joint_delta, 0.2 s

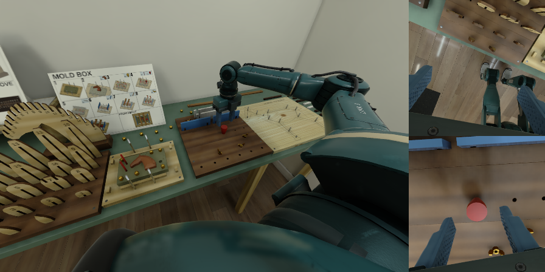R joints 89 65 -89 93 89 -90 29, 474 -380 73, 0 0 -100, -2 -100 0, 58. L joints -25 135 37 91 130 -92 26, 438 325 298, 0 0 -100, 0 -100 0, 110. Torso joints 378. Base. Head -31 43. Camera 100 -43 441, 62 -38 -68, -52 -85 0

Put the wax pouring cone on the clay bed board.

R493500498500495508500500 B500500500 E501500
